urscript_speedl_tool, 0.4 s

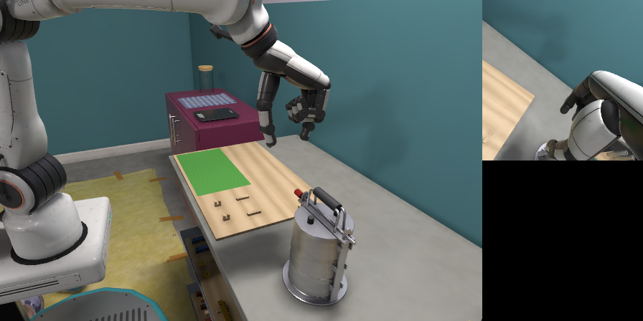R 101 230 580, 2 100 -4, 92 0 39, 38, tips 21 26 177, 22 107 178, 9 62 105, -14 57 94, -30 56 84. Base. Camera 508, 0 45 89, 100 0 0

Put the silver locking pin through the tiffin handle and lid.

halt
